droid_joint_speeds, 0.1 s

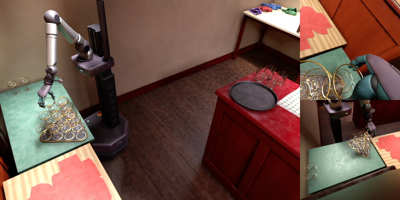R joints -5 33 19 117 61 -14 -62, 506 183 324, 0 0 -100, 96 27 0, 81, tips 15 -1 124, 24 94 126, 6 95 125, -10 43 56, -22 42 51. Torso joints 837. Base. Camera 893 1605 1483, -53 -53 -66, -71 70 0

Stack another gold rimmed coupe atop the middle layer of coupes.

[0.00, 0.00, 0.00, 0.00, 0.00, 0.00, 0.00, 0.31, 0.000, 0.000, 0.000, 0.000, 0.000, 0.000, 0.000, 0.000, 0.000, 0.000, 0.000, 0.000, 0.000, 0.000, 0.000, 0.000, 0.000, 0.000, 0.00]
